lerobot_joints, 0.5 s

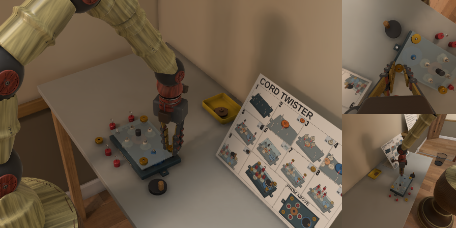R joints -16 17 36 94 0 32 162, 544 147 67, 1 0 -100, -55 83 0, 24. Torso joints 247. Base. Camera 42 -740 1034, 38 67 -64, 87 -50 -1
{"j1.pos": -15.8, "j2.pos": 16.7, "j3.pos": 36.4, "j4.pos": 94.3, "j5.pos": 0.2, "j6.pos": 31.6, "j7.pos": 162.1, "grip.pos": 18, "t1.pos": 247.0, "forward.pos": 0.0, "left.pos": 0.0, "turn_left.pos": 0.0}

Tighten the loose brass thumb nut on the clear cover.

{"j1.pos": -15.6, "j2.pos": 16.8, "j3.pos": 36.3, "j4.pos": 94.2, "j5.pos": 0.4, "j6.pos": 31.9, "j7.pos": 138.1, "grip.pos": 30, "t1.pos": 247.0, "forward.pos": 0.1, "left.pos": 0.0, "turn_left.pos": 0.0}
